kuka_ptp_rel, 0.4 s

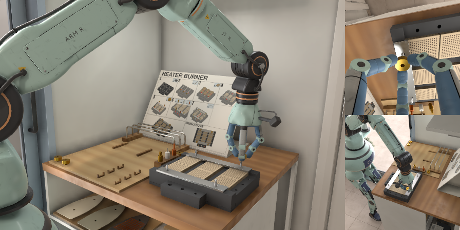R joints 22 42 76 4 55 -166, 550 -224 89, 1 1 -100, -78 63 0, 19, tips 0 -17 145, 15 9 146, -16 9 145. Torso joints 291. Base. Camera -246 -577 405, 77 59 -24, 61 -79 2

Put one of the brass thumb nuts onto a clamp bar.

PTP_REL {A1 -0.38, A2 1.28, A3 -2.02, A4 -0.98, A5 2.15, A6 0.48}
GRIP(4.4)
